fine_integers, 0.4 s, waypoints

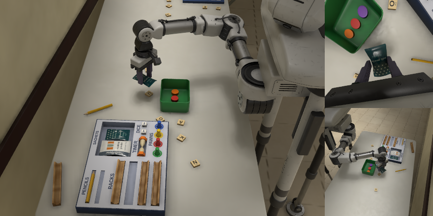R 638 -236 98, 0 -1 -100, 60 80 -1, 45. Base. Camera 532 954 1056, 2 -73 -69, -100 -3 1
63773,-23584,9792,9853,29797,-102,4493,0,0,0

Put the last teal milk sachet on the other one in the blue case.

67370,-14217,9475,5774,30885,-36,4043,-14,-5,0
